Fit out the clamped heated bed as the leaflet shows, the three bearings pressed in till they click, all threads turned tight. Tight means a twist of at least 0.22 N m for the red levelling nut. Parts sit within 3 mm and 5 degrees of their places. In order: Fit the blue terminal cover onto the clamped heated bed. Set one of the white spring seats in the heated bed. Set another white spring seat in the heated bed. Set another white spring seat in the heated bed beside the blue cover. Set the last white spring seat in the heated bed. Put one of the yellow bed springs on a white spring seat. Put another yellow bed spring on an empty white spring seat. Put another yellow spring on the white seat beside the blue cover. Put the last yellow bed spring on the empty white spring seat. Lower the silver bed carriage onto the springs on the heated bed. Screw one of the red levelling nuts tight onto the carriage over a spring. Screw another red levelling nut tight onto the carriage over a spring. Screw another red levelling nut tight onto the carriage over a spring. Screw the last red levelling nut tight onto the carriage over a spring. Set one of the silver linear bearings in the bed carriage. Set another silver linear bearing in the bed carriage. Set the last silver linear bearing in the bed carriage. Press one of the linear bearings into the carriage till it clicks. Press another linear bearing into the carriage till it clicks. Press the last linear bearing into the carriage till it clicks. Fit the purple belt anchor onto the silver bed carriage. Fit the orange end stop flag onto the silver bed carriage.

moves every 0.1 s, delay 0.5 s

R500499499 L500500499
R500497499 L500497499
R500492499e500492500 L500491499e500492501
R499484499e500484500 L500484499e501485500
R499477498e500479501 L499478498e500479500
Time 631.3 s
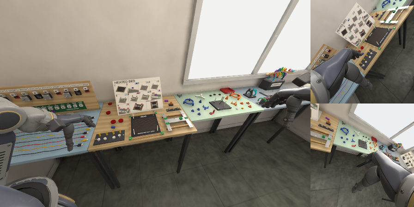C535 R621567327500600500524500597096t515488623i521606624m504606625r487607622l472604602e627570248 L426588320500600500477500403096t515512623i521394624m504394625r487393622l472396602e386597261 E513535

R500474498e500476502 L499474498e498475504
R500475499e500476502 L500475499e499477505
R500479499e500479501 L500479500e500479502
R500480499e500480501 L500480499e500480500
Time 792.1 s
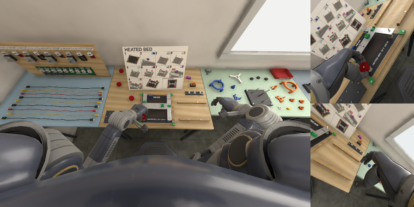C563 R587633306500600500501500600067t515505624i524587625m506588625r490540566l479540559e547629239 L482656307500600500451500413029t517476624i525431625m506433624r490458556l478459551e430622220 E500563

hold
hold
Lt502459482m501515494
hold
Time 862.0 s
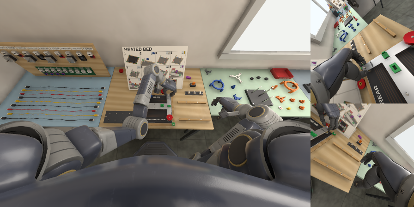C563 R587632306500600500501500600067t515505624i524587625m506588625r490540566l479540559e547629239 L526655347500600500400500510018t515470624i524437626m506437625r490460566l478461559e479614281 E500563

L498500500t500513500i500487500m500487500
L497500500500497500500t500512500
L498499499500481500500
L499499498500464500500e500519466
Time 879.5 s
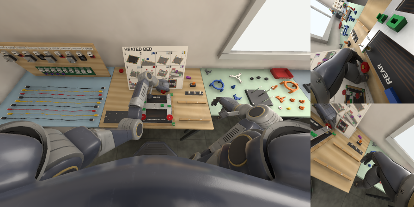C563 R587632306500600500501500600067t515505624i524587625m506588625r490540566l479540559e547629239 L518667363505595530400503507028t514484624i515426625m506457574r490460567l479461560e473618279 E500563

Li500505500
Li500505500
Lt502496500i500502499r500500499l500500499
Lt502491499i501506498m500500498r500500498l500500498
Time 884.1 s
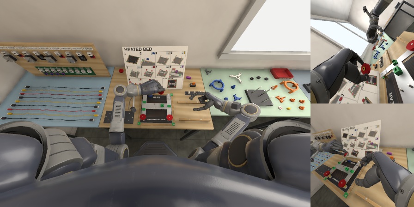C563 R555630317419558496486488598052t515513624i524580625m506580625r490540566l479540559e550630244 L511632340564566540425566510023t514483624i515434625m506456565r490458558l479459553e456629251 E500563

R482501506500497516500 L497495488502500487500
R481501505500496516500 L497496488502500487500
R481501505501497516500 L497496487503500486500
R481501504501497516500 L498496485503500486500
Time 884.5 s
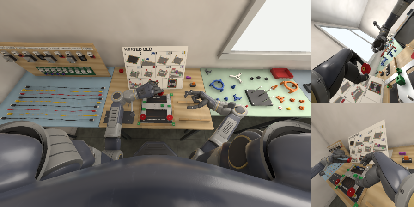C563 R547630320407536492485482597052t515513624i524580625m506580625r490540566l479540559e550630243 L509628335575550542440579513023t514483624i515434625m506456565r490458558l479459553e451630245 E500563

R482500503501497516500 L498497484502500487500
R481499502501497514500 L498498485502499487500
R476498500501498509500 L499500487502499488500
R472497499 L499500489502500490500
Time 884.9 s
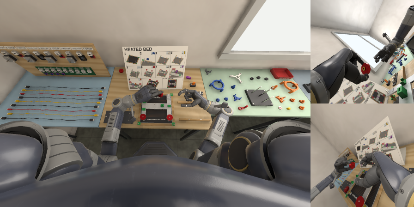C563 R539629323402512487484478596052t515513624i524580625m506580625r490540566l479540559e550630242 L508626330584532544458589515023t514483624i515434625m506456565r490458558l479459553e445630240 E500563

R475496497500500501500 L499500493
R481497496
R487498496
R491498497
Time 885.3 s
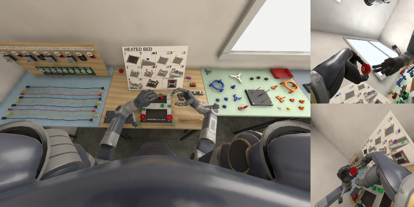C563 R531629325402488482486472595052t515513624i524580625m506580625r490540566l479540559e551630242 L507624324588513546477596518023t514483624i515434625m506456565r490458558l479459553e440629236 E500563

hold
hold
R500500499
hold
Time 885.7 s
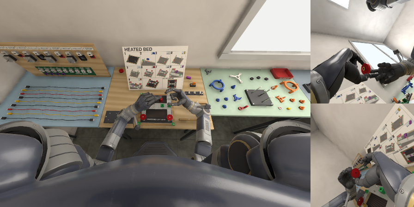C563 R520627324403485481486471595052t515513624i524580625m506580625r490540566l479540559e551629238 L507624322589504546485597519023t514483624i515434625m506456565r490458558l479459553e439628235 E500563

hold
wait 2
L501499498
L502499498
hold
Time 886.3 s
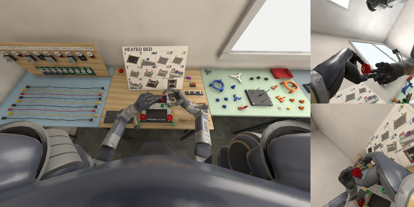C563 R518627324403485481486472595052t515513624i524580625m506580625r490540566l479540559e551629237 L507624322589505546485597519023t514483624i515434625m506456565r490458558l479459553e439628236 E500563

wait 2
R494498497
R489497496
R489498496500501499500
R491498497
R492498497
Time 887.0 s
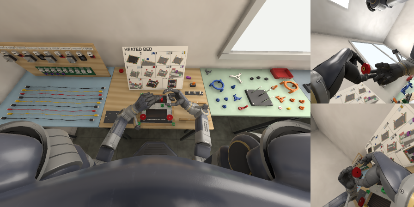C563 R518627324403485481486472595052t515513624i524580625m506580625r490540566l479540559e551629237 L507624321589505546485597519023t514483624i515434625m506456565r490458558l479459553e439628235 E500563

R493498498
R496499498
hold
R500500499
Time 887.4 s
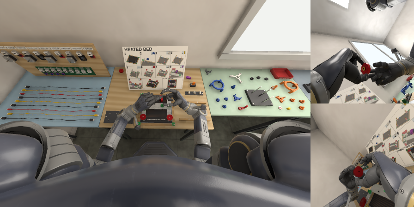C563 R514626323403486481486472595052t515513624i524580625m506580625r490540566l479540559e551629235 L507624321589505546485597519023t514483624i515434625m506456565r490458558l479459553e439628235 E500563

hold
hold
Rt500504500i500496500m500496500
Ri500495500m500495500
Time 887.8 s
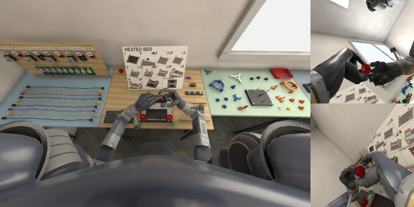C563 R511626322403486482486472595052t515513624i524580625m506580625r490540566l479540559e551629233 L507624321589505546485597519023t514483624i515434625m506456565r490458558l479459553e439628235 E500563

Rt500504500i500495500m500495500
Rt500504500i500495500m500495500
Rt500504500i500495500m500495500
Rt500504500i500495500m500495500
Rt500504500i500495500m500495500 Lt501493499i500505499m500500501r500500501
Rt500504500i500495500m500495500
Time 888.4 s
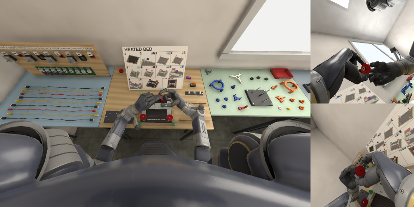C563 R511626322403486482486472595047t515516624i524577625m506577625r490540566l479540559e551629233 L507624321589505546485597519023t514483624i515434625m506456565r490458558l479459553e439628235 E500563

Rt500501500i500499500m500499500
Rt500506499i499498499m500498499r500500499l500500499
Rt501512498i499495499m500496498r500500497l500500497
Rt501515496i499493498m500494497
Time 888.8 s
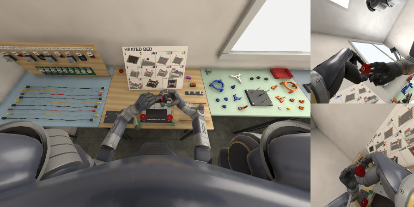C563 R511626322403486482486472595036t515520624i524571625m506571625r490540566l479540559e551629233 L507624321589505546485597519023t514483624i515434625m506456565r490458558l479459553e439628235 E500563

Rt501513497m500494498r500500497l501500497
Rt500514497i499491498m500492498r500500497
Rl501501498
Rr500500497l500500498
hold
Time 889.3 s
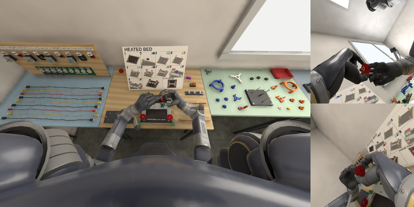C563 R511626323403486482486472595032t515522624i524570625m506569625r490540564l479540558e551629233 L507624321589505546485597519022t514482624i515434625m506456566r490458559l479459553e439628235 E500563

Rr500501497l500500498 Lt501495499i501505499
Lt500498500i500502500
Lt500501500i500499500
Rr499501499l500501499 Lt500502500i500498500
